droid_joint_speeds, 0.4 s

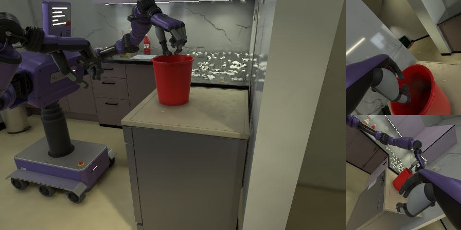R joints 95 59 -23 93 110 -91 -31, 758 -472 1077, 30 26 -92, 33 88 35, 36, tips 26 51 217, 41 113 219, 11 113 219, -17 70 115, -37 68 105. L joints 125 0 -60 51 62 -77 16, 1032 -79 1115, 26 -4 -97, -83 51 -24, 11, tips 30 -56 196, 30 -109 198, 11 -76 129, -18 -70 116, -38 -68 105. Torso joints 131. Camera 1383 -1312 1347, -26 87 -42, 96 27 -2

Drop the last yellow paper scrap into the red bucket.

[0.01, 0.00, 0.00, 0.00, 0.00, 0.00, 0.00, 0.78, 0.000, 0.000, 0.000, 0.000, 0.000, 0.000, 0.000, 0.000, 0.000, 0.000, 0.000, 0.000, 0.000, 0.000, 0.000, 0.07, 0.00, -0.01, -0.05, 0.03, 0.00, 0.02, 0.91, -0.001, 0.009, 0.000, -0.002, -0.009, 0.001, 0.000, 0.000, 0.000, 0.000, 0.000, 0.000, 0.000, 0.000, 0.000, -0.002]
